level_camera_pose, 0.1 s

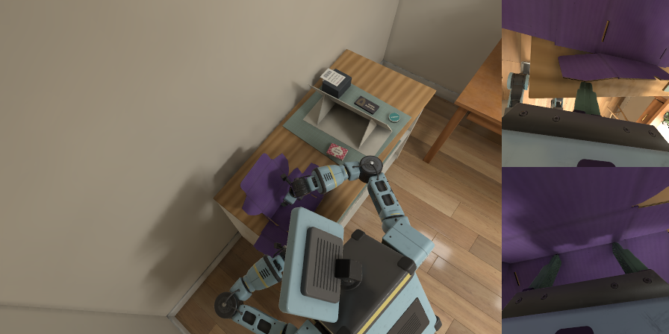R -53 1545 579, -27 94 19, 58 0 81, 96. L -2 1528 321, 25 90 35, 52 -43 74, 0. Base. Camera 1562, -14 89 43, 99 16 0
R487886395473594519558500581096 L500882330525590535552457574000 B500500500

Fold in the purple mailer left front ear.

R488890394475595517558500581096 L489882329525590535553457573000
